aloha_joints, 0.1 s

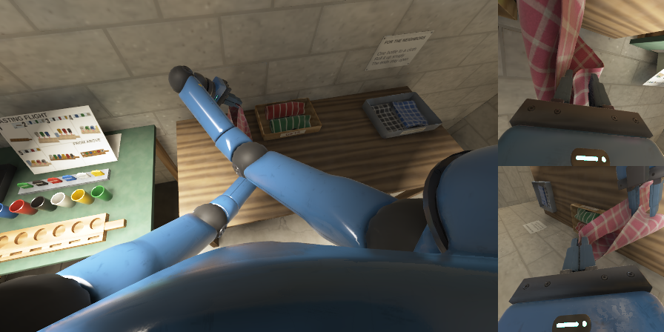R joints -29 51 56 -51 -114 -3, 658 -77 400, 16 -73 -67, -14 65 -74, 6. L joints -43 30 39 -84 -58 105, 647 -56 182, 91 30 -27, -31 95 0, 32. Torso joints 845. Base. Camera 94 -13 932, 47 -9 -88, -19 -98 0
[-0.750, 0.522, 0.680, -1.468, -1.010, 1.841, 0.34, -0.506, 0.892, 0.984, -0.892, -1.984, -0.045, 0.07, 0.845, 0.000, 0.000, 0.000]

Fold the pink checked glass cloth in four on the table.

[-0.750, 0.523, 0.679, -1.468, -1.010, 1.841, 0.34, -0.506, 0.891, 0.984, -0.892, -1.984, -0.045, 0.05, 0.845, 0.000, 0.000, 0.000]
